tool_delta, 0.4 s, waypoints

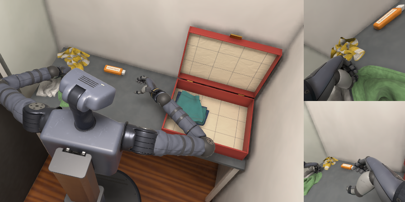R 6 1292 944, -73 64 24, 13 -20 97, 52, tips 15 13 124, 21 80 125, 4 80 126, -12 81 122, -28 83 109. L -428 1468 1107, 1 100 2, -22 2 -97, 1, tips 15 -42 121, 20 -58 125, 4 -58 124, -13 -54 121, -28 -56 109. Base. Camera 1484, 6 83 55, 100 -7 0

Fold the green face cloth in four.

R500500501500500500500t500500501i500500501m500500500r500500500l500500500 L500500499499500500499t503477489i500517493m501508497r500501500l500501500 B500500500
